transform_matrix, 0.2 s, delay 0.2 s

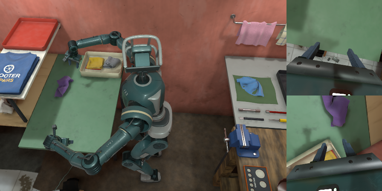R 588 -358 955, 21 -6 -97, 94 -24 22, 51. L 510 247 891, 1 -46 -89, -100 -1 0, 90. Base. Camera -60 918 2274, 6 -61 -79, -100 -8 -1
right matrix: 0.250 0.944 0.215 0.588 0.968 -0.243 -0.061 -0.358 -0.005 0.223 -0.975 0.955; gripper: 0.051
left matrix: 0.003 -1.000 0.007 0.510 -0.886 -0.006 -0.464 0.247 0.464 -0.005 -0.886 0.891; gripper: 0.090
base: 0.000 0.000 0.000

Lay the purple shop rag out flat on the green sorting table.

right matrix: -0.005 0.965 0.261 0.597 0.997 0.024 -0.070 -0.335 -0.074 0.260 -0.963 0.957
left matrix: 0.004 -1.000 0.006 0.510 -0.886 -0.006 -0.464 0.247 0.464 -0.004 -0.886 0.891
